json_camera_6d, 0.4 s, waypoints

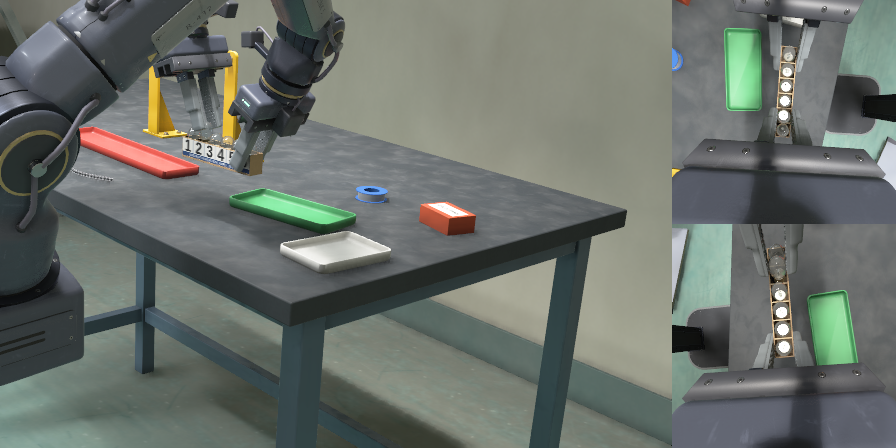R -126 -91 1388, -42 73 54, 65 -18 74, 25. L -189 -150 1431, 21 98 5, -65 18 -74, 19. Camera 433, 7 -95 -30
{"right": {"position": [-0.126, -0.091, 1.388], "rotation": [-0.634, -0.663, 0.398, 0.651, -0.179, 0.738], "gripper": 0.025}, "left": {"position": [-0.189, -0.150, 1.431], "rotation": [0.727, -0.126, -0.675, -0.653, 0.181, -0.736], "gripper": 0.019}}

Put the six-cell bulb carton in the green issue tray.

{"right": {"position": [-0.126, -0.091, 1.387], "rotation": [-0.628, -0.665, 0.404, 0.659, -0.178, 0.731], "gripper": 0.021}, "left": {"position": [-0.190, -0.138, 1.435], "rotation": [0.726, -0.126, -0.676, -0.653, 0.182, -0.736], "gripper": 0.016}}
